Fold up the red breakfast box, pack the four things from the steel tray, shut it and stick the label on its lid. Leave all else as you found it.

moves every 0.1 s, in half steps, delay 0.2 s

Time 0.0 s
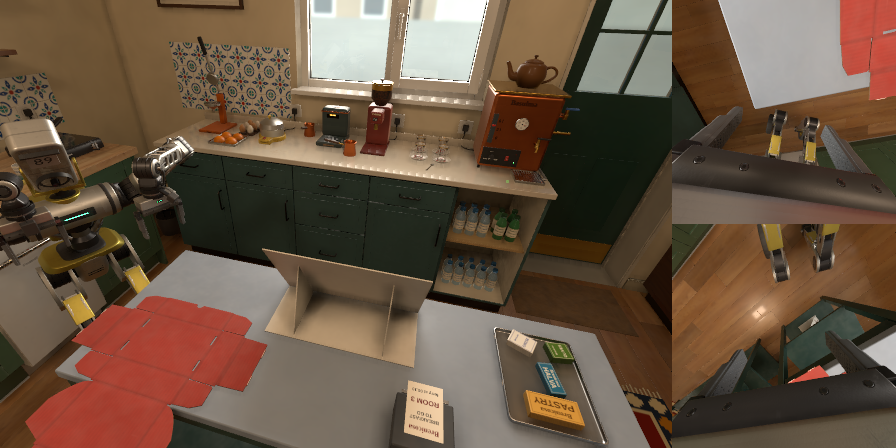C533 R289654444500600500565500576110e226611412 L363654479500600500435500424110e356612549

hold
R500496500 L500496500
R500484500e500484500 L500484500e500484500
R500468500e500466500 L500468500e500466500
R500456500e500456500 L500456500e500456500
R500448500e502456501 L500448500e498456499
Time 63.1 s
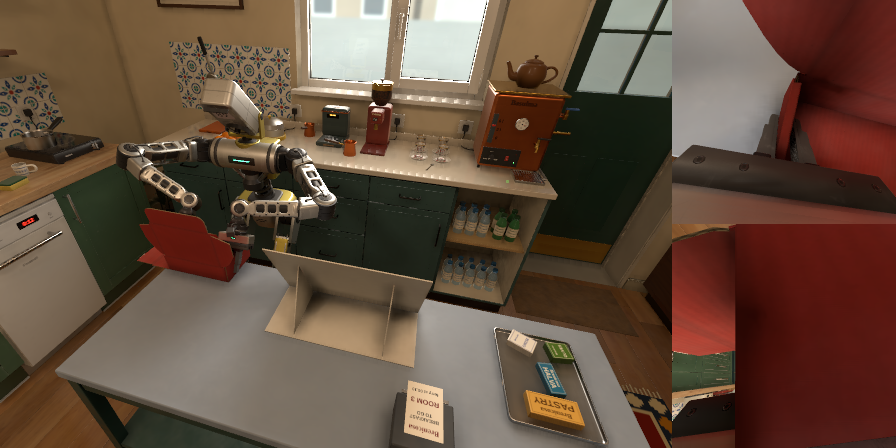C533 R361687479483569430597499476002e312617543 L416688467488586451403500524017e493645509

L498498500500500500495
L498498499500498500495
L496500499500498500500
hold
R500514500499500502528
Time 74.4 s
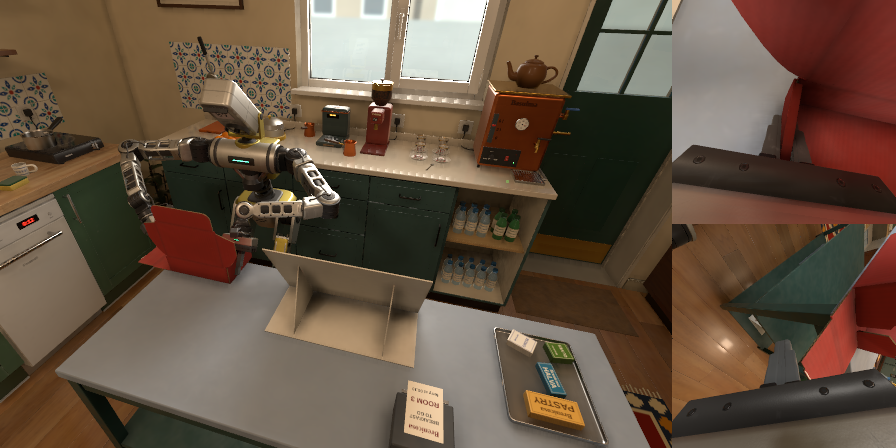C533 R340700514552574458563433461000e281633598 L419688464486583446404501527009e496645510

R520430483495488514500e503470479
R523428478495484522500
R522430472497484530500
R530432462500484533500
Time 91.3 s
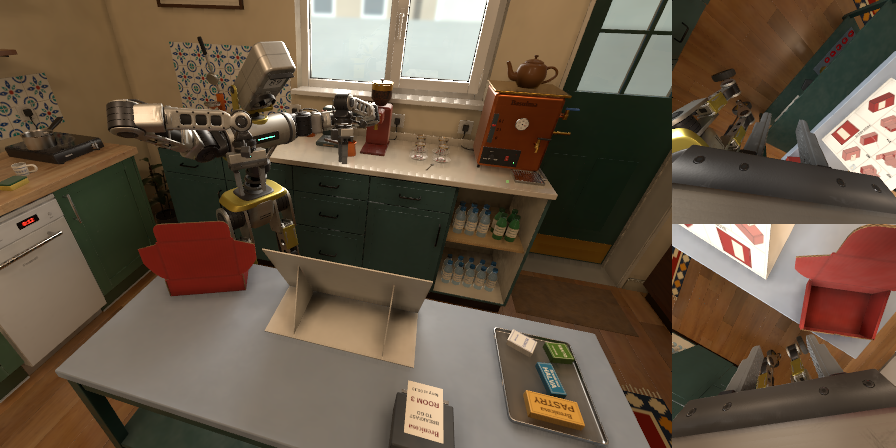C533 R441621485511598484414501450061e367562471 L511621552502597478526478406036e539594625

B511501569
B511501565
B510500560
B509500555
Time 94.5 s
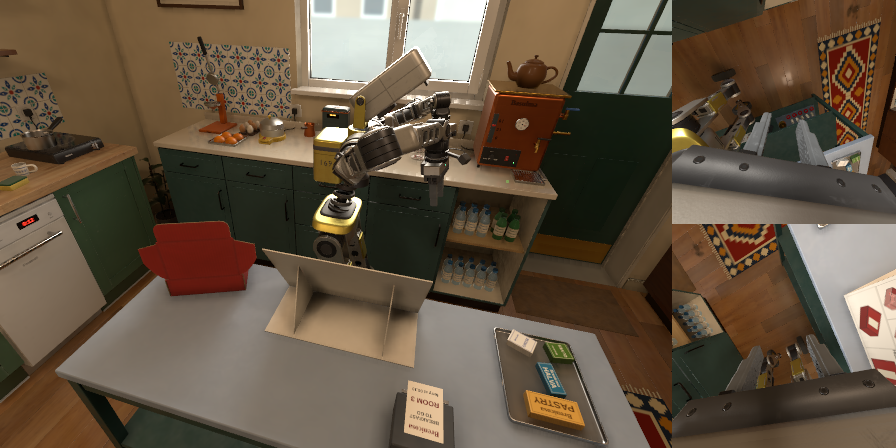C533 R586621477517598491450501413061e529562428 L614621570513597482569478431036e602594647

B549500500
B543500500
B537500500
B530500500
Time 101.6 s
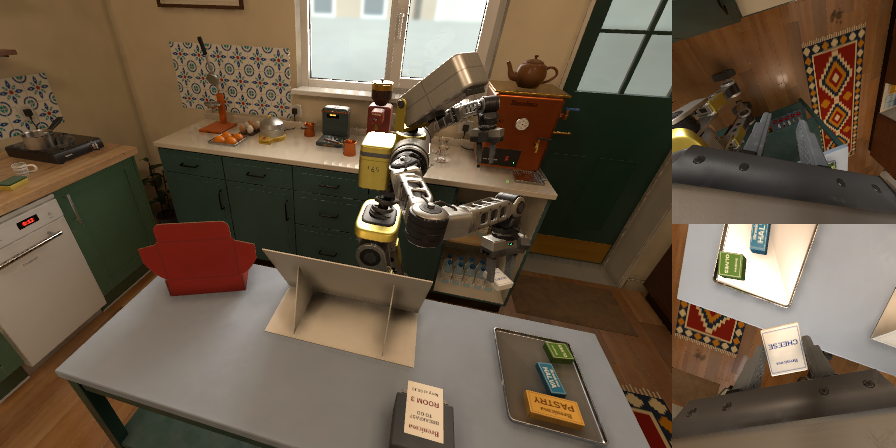C533 R618655429506597476403501476050e552597405 L652621560513598482569478431036e640594637

hold
hold
hold
hold
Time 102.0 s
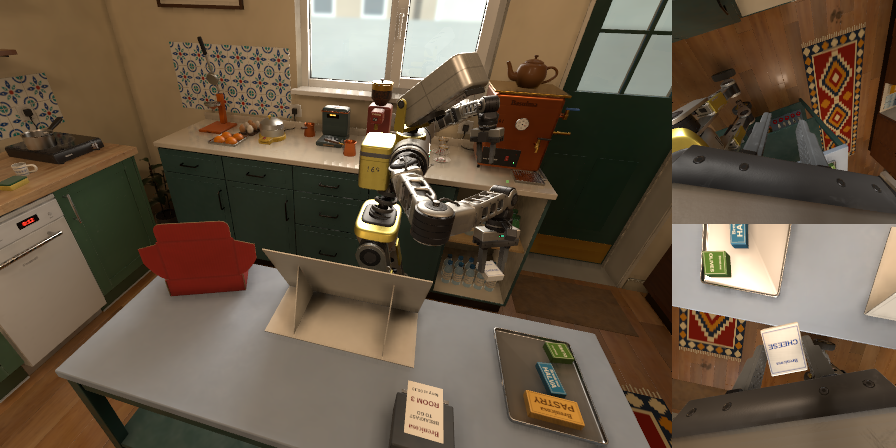C533 R616654433504597476401500486050e555596405 L652621560513597482569478431036e640594637

hold
B495500500
B489500500
B482500500
B476500500
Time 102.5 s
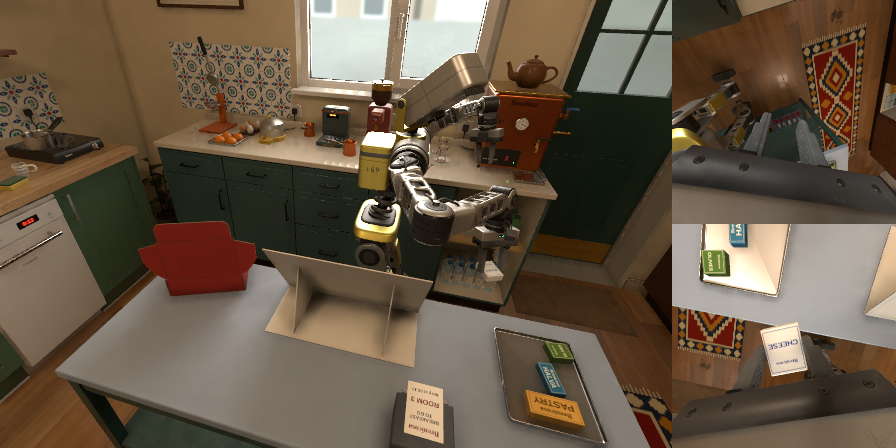C533 R615654434503597476401500486050e554596406 L652621560513598482569478431036e640594637

B470500500
B465500500
B460500500
B455500501
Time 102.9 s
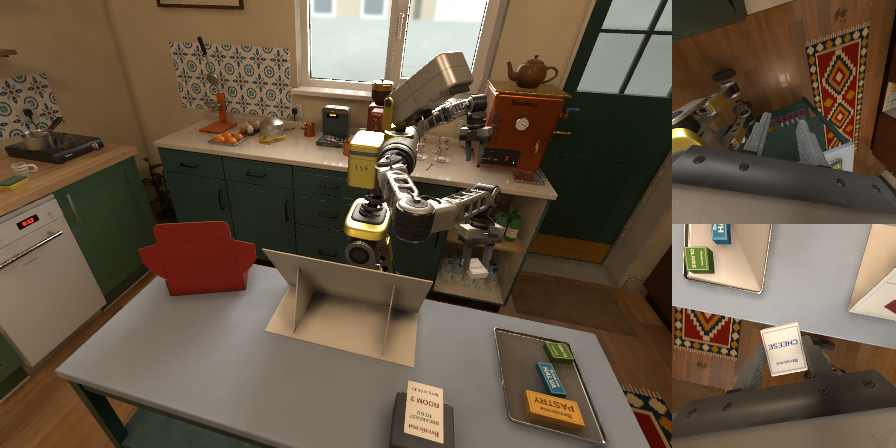C533 R604654437504597476401500486050e545596408 L641621563513598482569478431036e630594639

B451500501
B447500500
B443500500
B439500500
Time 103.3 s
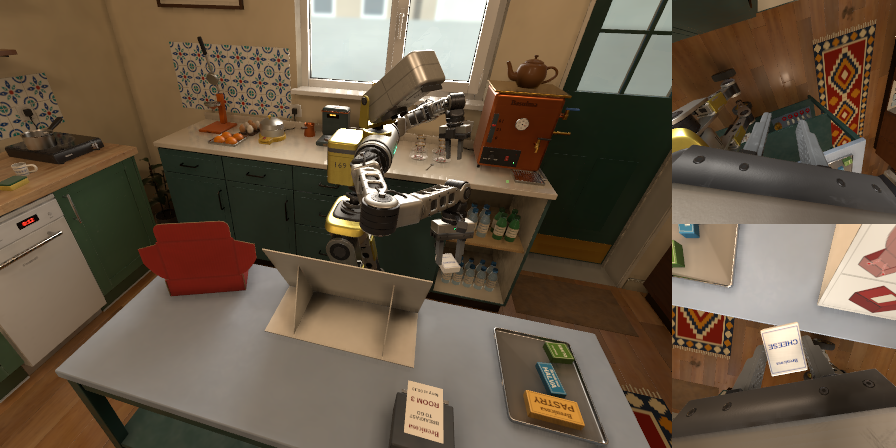C533 R585654442504597476401500486050e526596414 L621621569513598482569478431036e611594645

B436500500
B433500501
B431500501
B429500500
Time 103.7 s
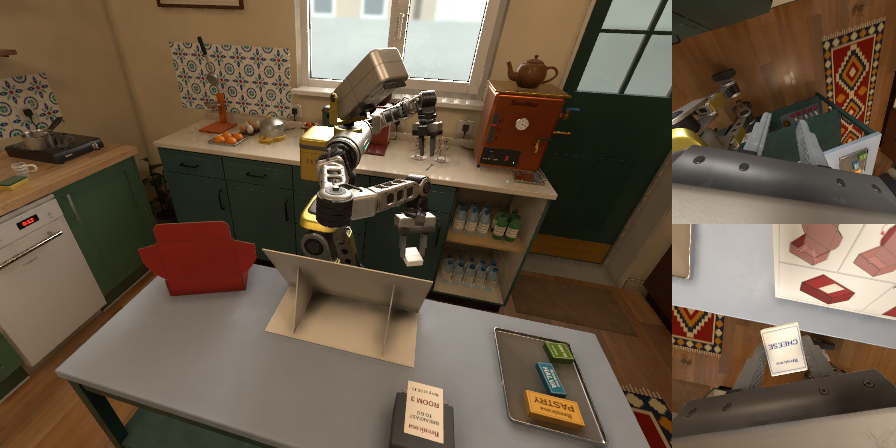C533 R558654450504597476401500486050e501596421 L594621576513597482569478431036e586594652

B428500500
B427500501
B427500501
B428500500
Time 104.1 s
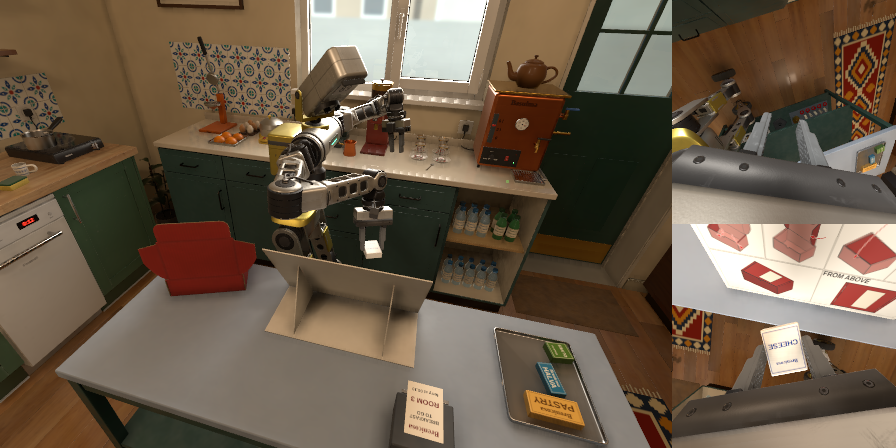C533 R528654458504597476401500486050e471596429 L564621585513597482569478431036e556594660

B429500500
B430500500
B432500500
B434500501
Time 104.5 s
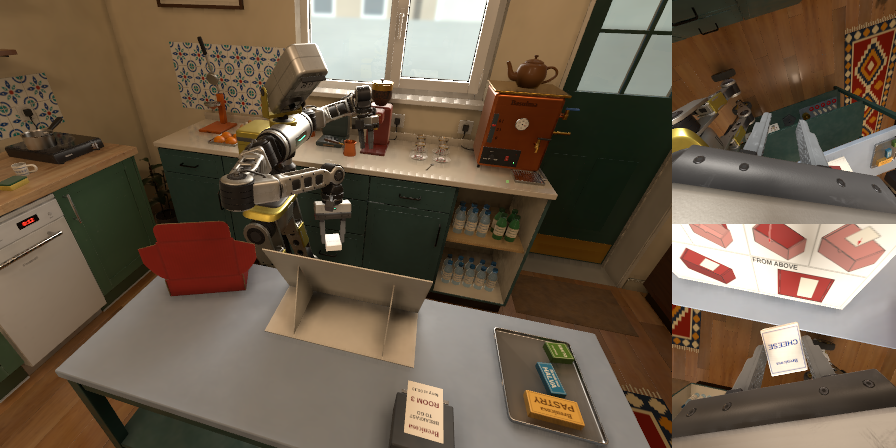C533 R498654467504597476401500486050e440596437 L533621593513597482569478431036e525594669

B436500501
B440500500
B444500500
B447500500
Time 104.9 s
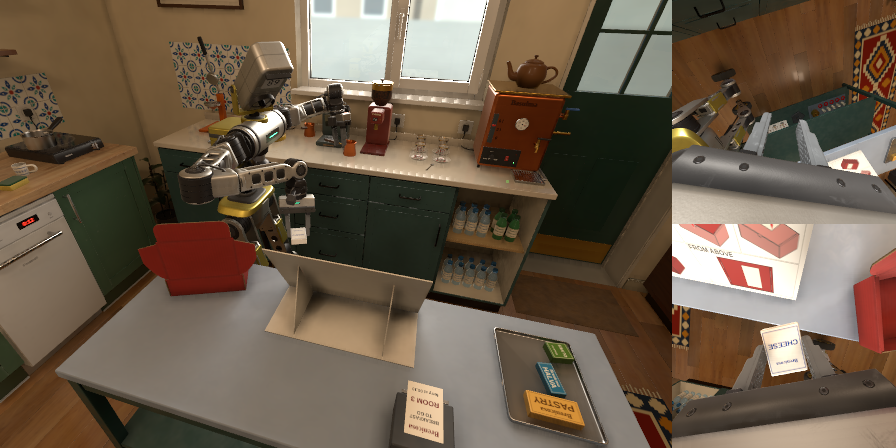C533 R470654475504597476401500486050e412596445 L505621601513597482570478432036e496594677

B451500500
B457500500
B462500501
B467500501
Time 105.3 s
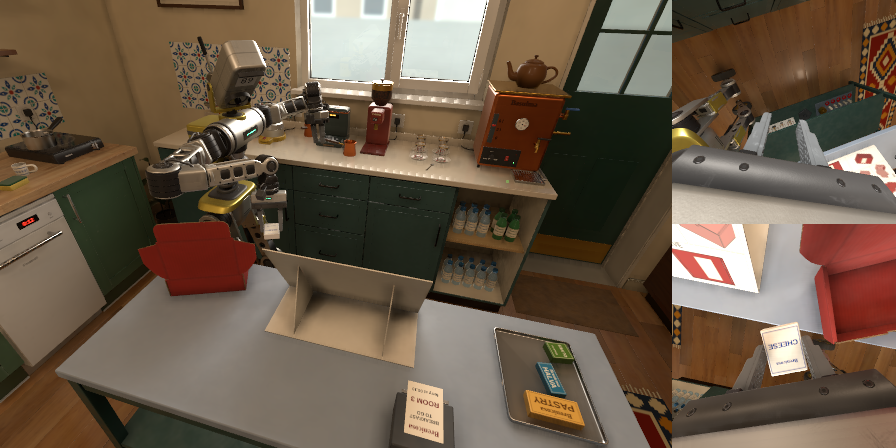C533 R448654481504597476401501486050e389596451 L483621607513597482569478432036e473594683

B472500500
B478500500
B484500500
B490500500
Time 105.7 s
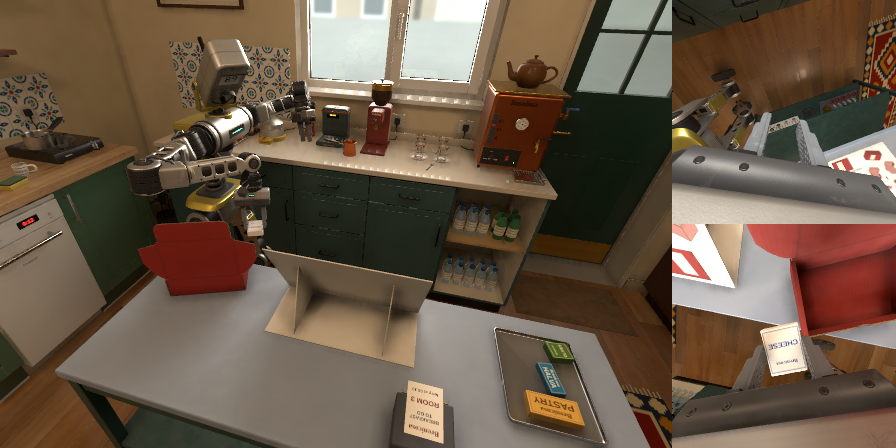C533 R435654484504597476401500485050e375596455 L470621611513597482570478432036e459594687

hold
hold
hold
hold
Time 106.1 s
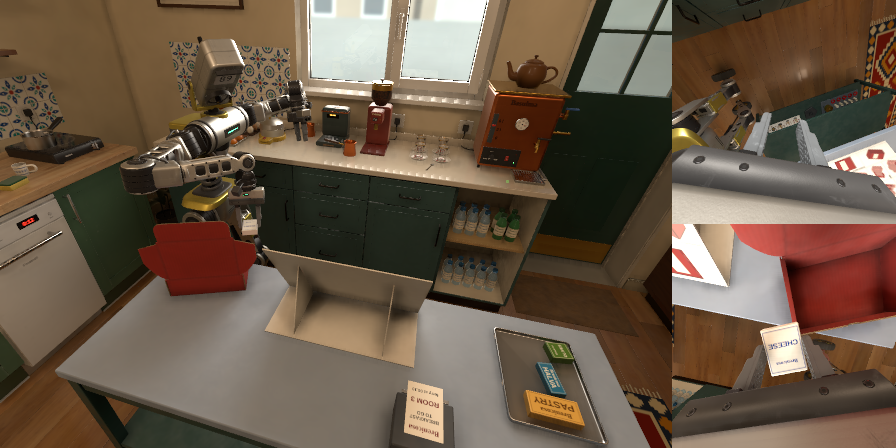C533 R431654485504597476401500485050e370596457 L466621612513597482570478432036e454594688

hold
hold
hold
R472512458493500499500
R443526416486500498500
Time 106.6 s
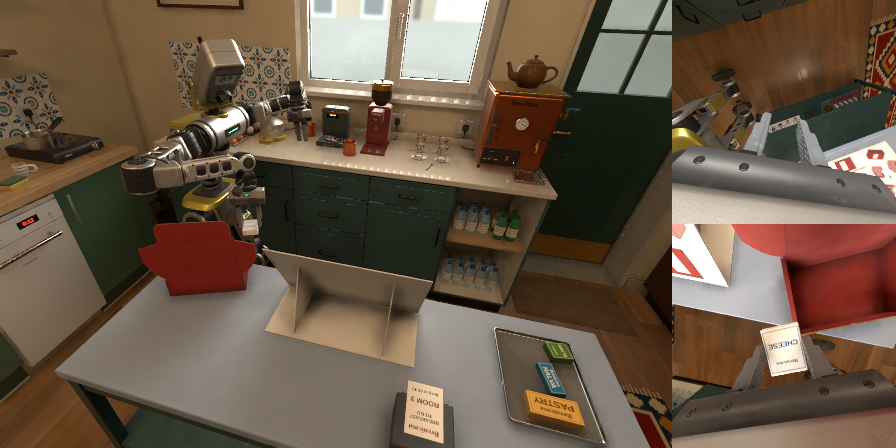C533 R431654485504597476401500485050e371596457 L467621612513597482570478432036e454594688

R430534400481502497500
R438538406481502497500
R462564424488500498500
R483590442494500501500
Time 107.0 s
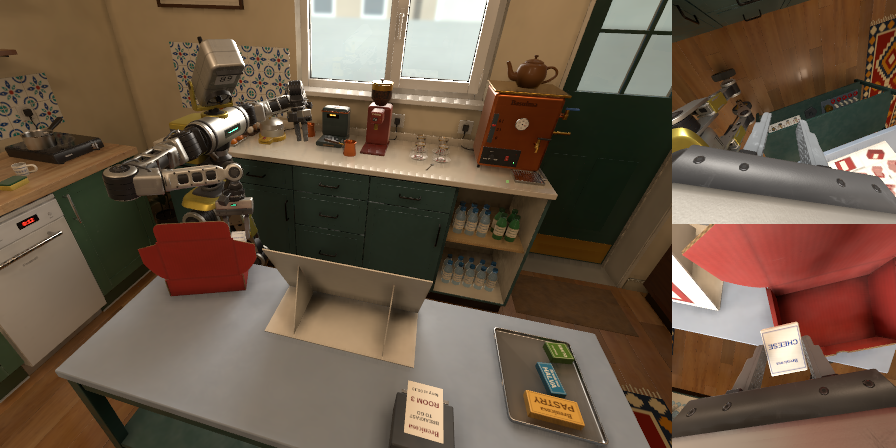C533 R422659471505594468401500486050e354602458 L467621611513597482570478432036e454594688

R494598464497500500500
R500590482
R502570494
R501548498
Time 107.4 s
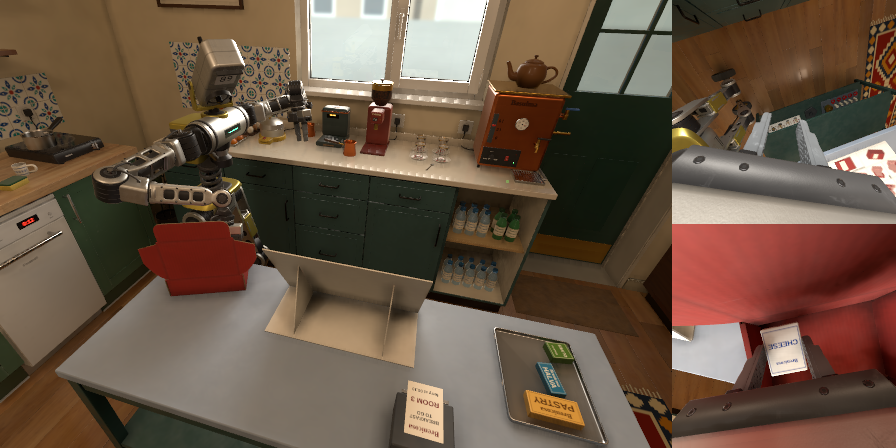C533 R416676457505592462401500486050e347604460 L467621612513597482570478432036e454594688

R500526500
R502510501500500500505
hold
hold
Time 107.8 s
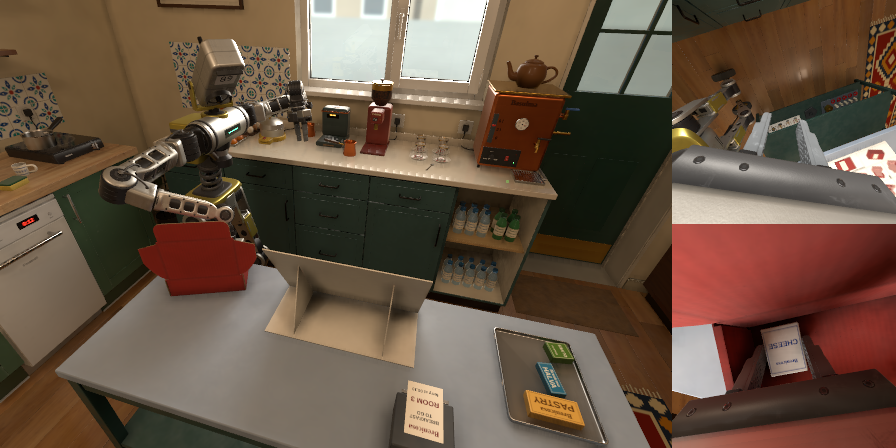C533 R416687456505592462401500486050e352604459 L467621612513597482570478432036e454594688

hold
R499490502
R499450507
R501408514
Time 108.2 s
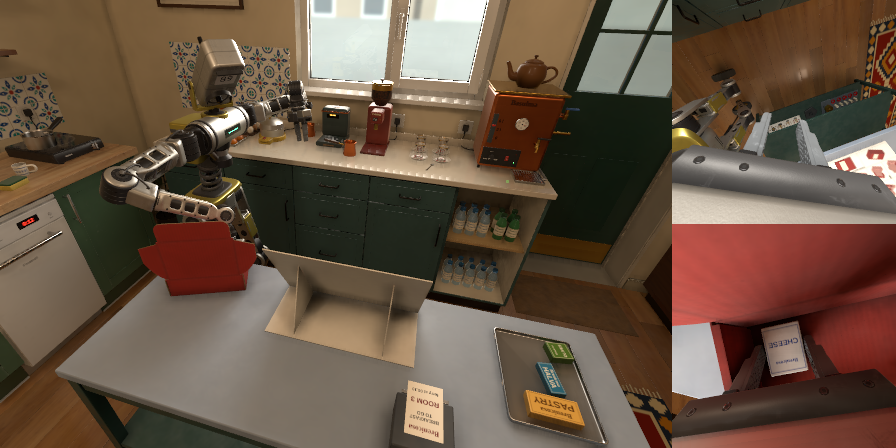C533 R416688456505592462401500486055e352604459 L467621612513597482570478432036e454594688

R507392529502490501500
R517400548506476502505
R536422569509454505500
R555444587512434507503
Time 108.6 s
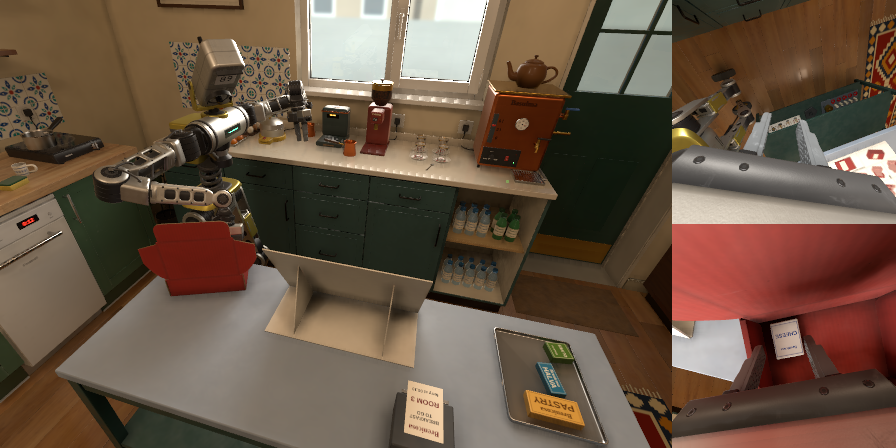C533 R417671460506593463401500483055e346604460 L467621612513597482570478432036e454594688

R563454597516424508500
R558460593516428508500
R535476558509456505500
R512492520
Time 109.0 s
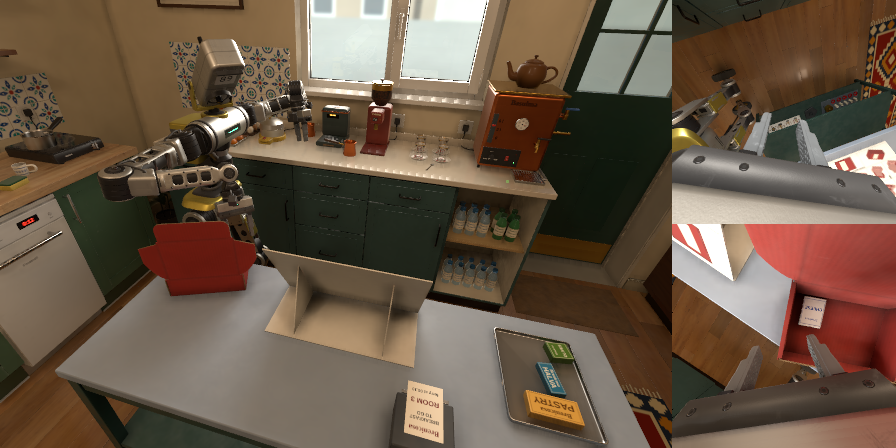C533 R427657478516596476418499442063e354602458 L467621612513597482570478432036e454594688

R502498501501498498500
hold
hold
hold
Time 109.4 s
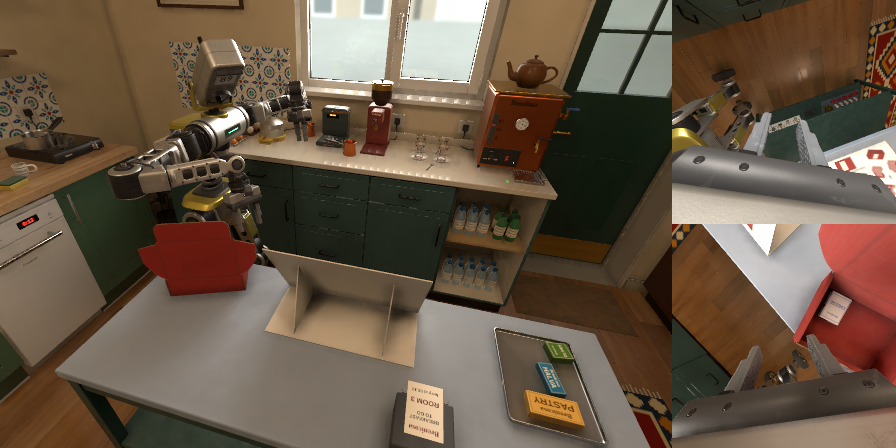C533 R432654485518597483432500427063e360600457 L467621612513597482570478432036e454594688

B503500500
B508500500
B514500500
B520500500
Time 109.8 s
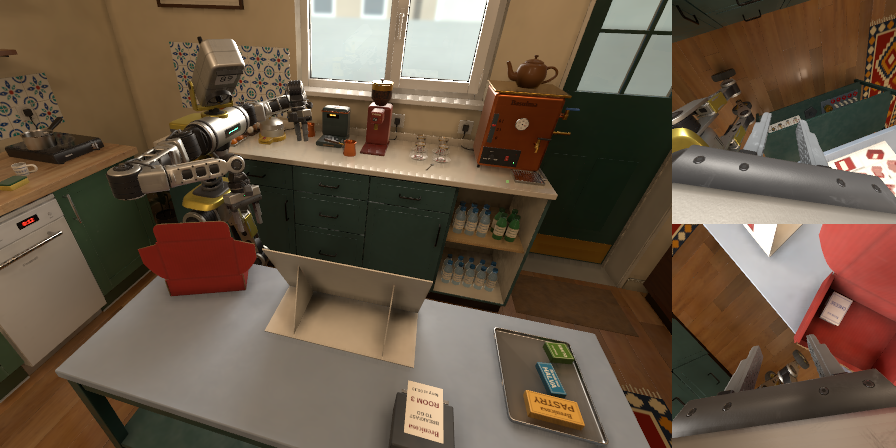C533 R432654485518597483431500427063e360600457 L467621611513597482570478432036e454594688

B525500500
B530500500
B535500500
B540500500
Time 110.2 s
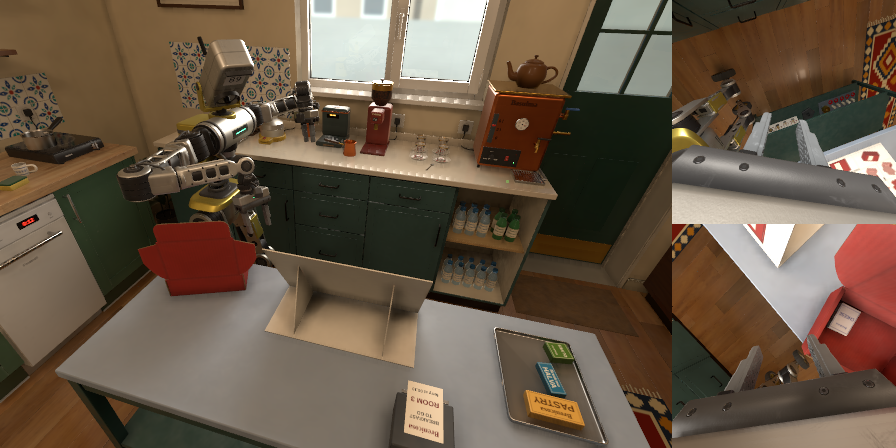C533 R441654483518597483431500427063e368600455 L476621609513597482570478432036e462594686

B545500499
B549500499
B553500500
B556500500
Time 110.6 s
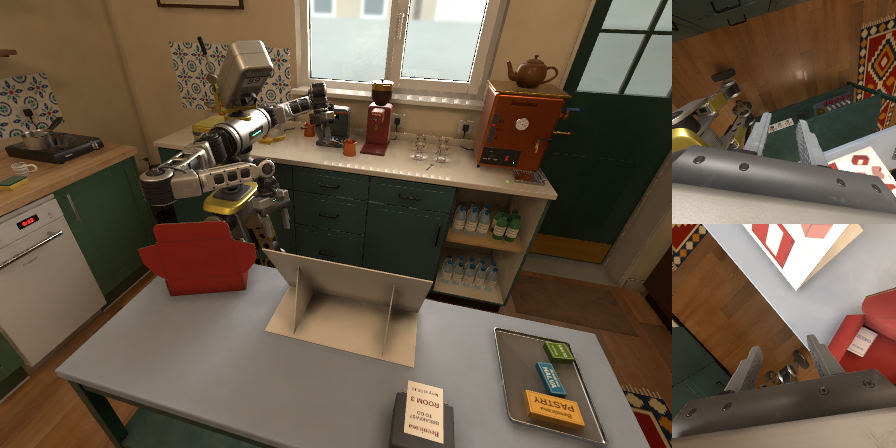C533 R459654478518597483431500427063e385600450 L494621604513597482569478432036e479594682

B560500500
B563500500
B566500499
B568500499
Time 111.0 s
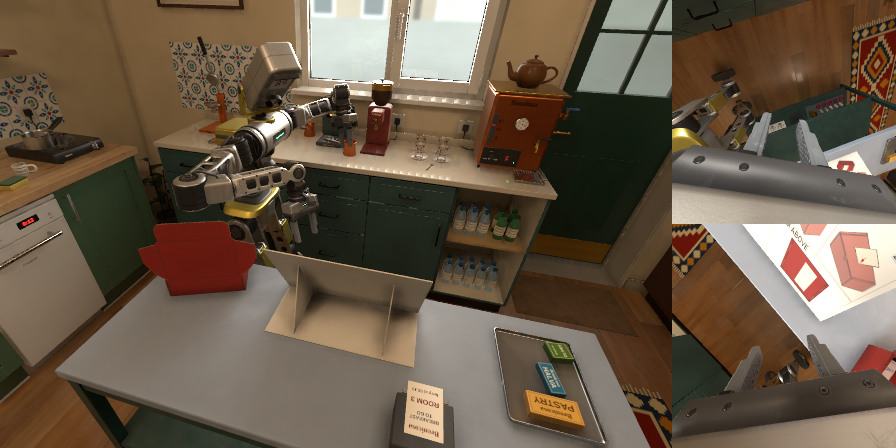C533 R483654471518597483431500427063e408600444 L519621597513597482569478432036e503594675

B570500500
B571500500
B572500499
B573500499
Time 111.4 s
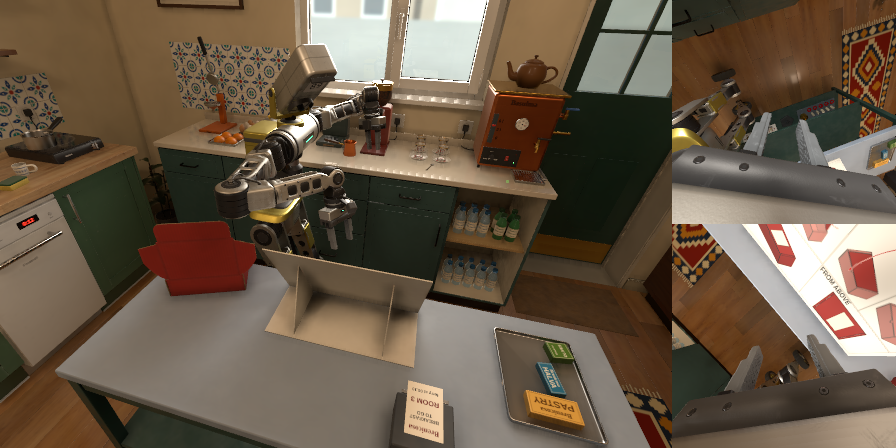C533 R513654463518597483431500427063e437600436 L548621589513597482569478431036e532594667

B574500500
B573500500
B572500500
B571500500
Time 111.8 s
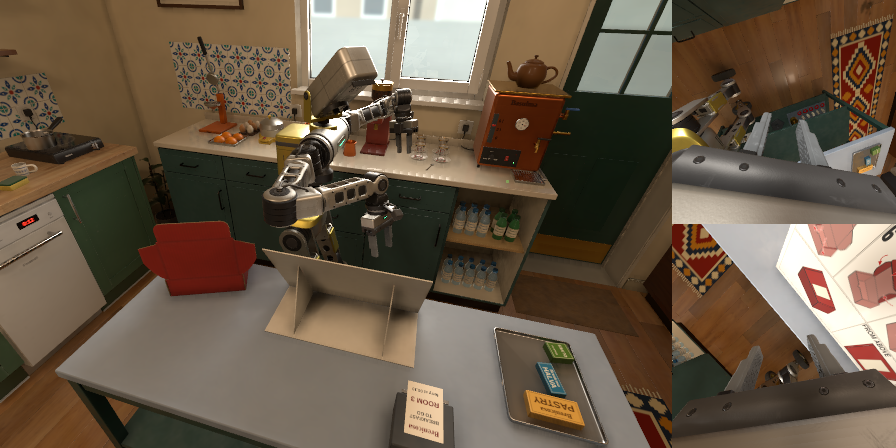C533 R544654454518597483431500428063e468600428 L579621580513597482569478431036e563594658

B569500499
B567500499
B565500500
B562500500
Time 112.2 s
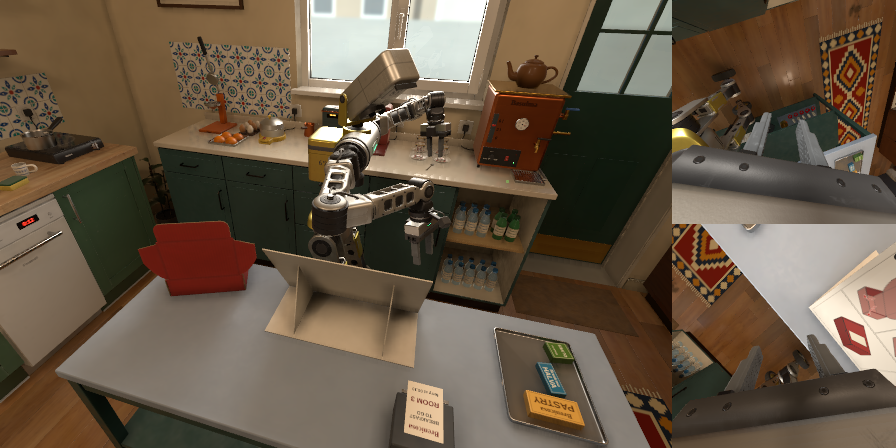C533 R574654446518597483431500428063e498600419 L609621572513598482569478431036e593594650

B559500500
B556500500
B552500499
B547500499
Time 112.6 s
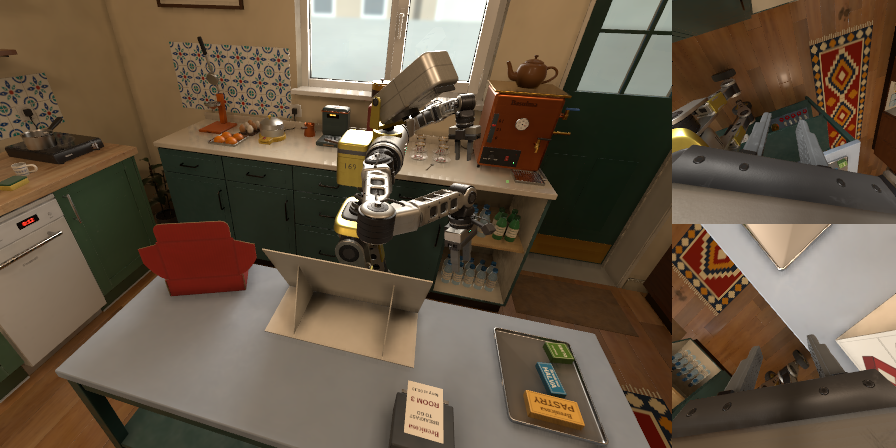C533 R600654439518597483431500428063e525600412 L635621565513598482569478431036e620594642

R497500500 B542500500
B538500500
B533500500
R500500500 B528500500
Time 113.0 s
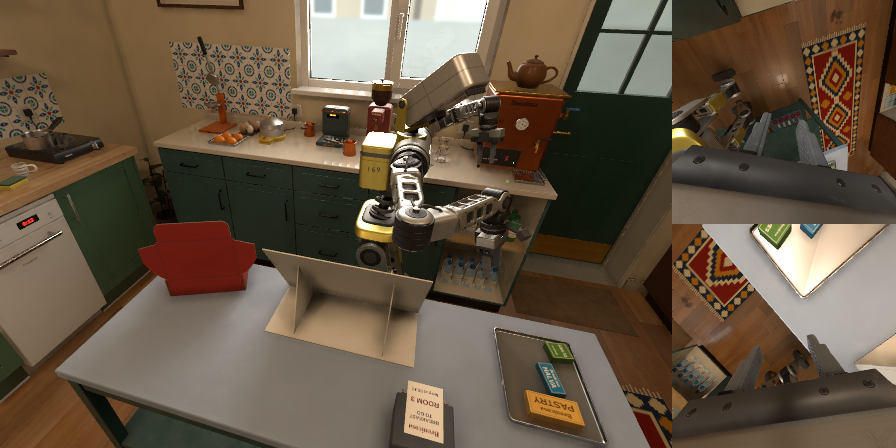C533 R619654433518597483431500428063e545600406 L655621559513598482569478431036e641594637

B523500500
B518500500
B512500500
B506500500
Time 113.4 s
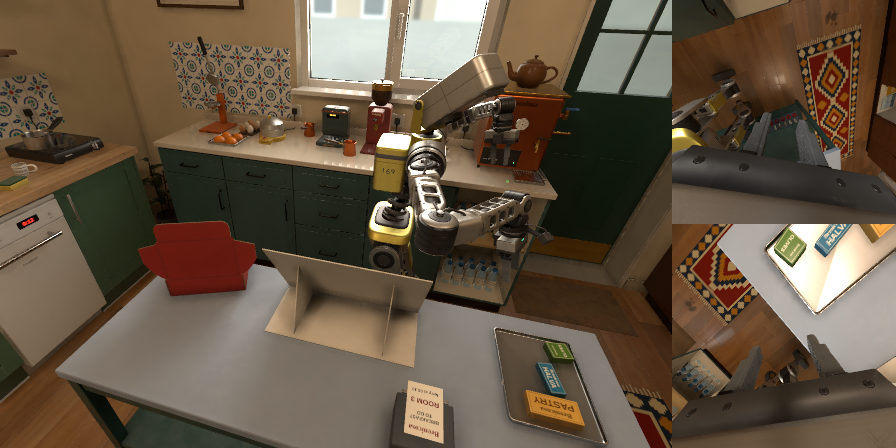C533 R630654430518597483431500428063e557600403 L666621556513598482569478431036e653594633

hold
hold
hold
hold
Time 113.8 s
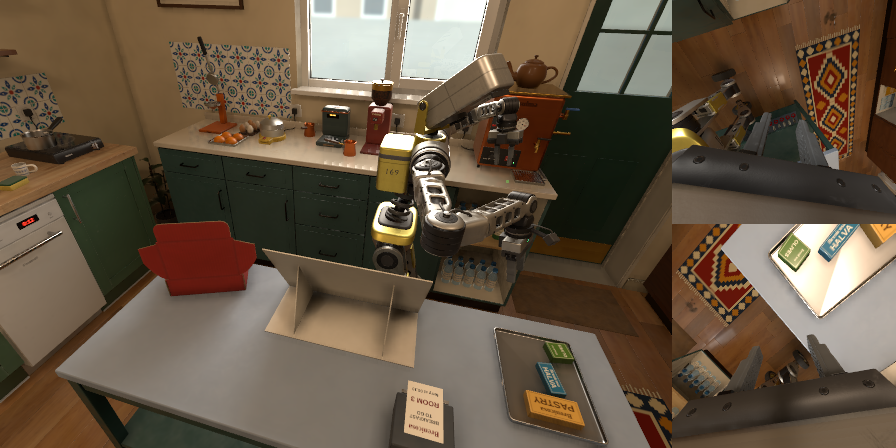C533 R632654429518597483431500428063e560600402 L668621555513597482569478431036e656594632

R528510453500478500500
R555522408500456497500
R562528390500450497500
R560528389500448497500
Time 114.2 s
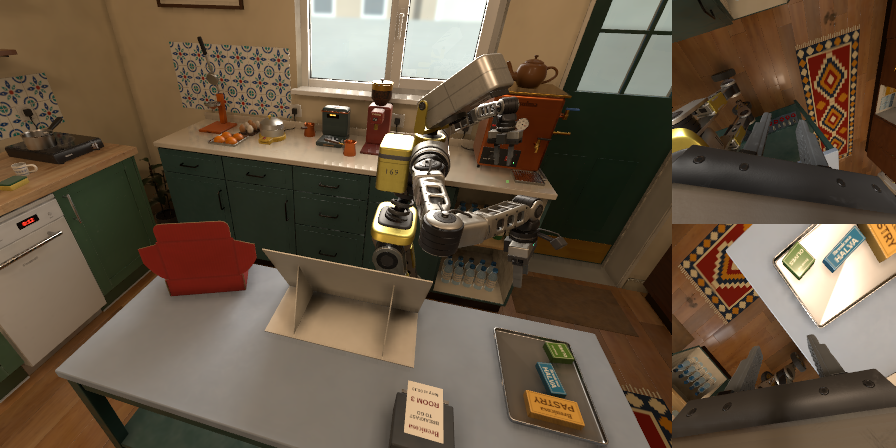C533 R636656423520597485439500421063e560601402 L668621556513597482569478431036e656594632

R556540394498448496500
R549552400498450496500
R533552419497460497500
R519544443497472497500
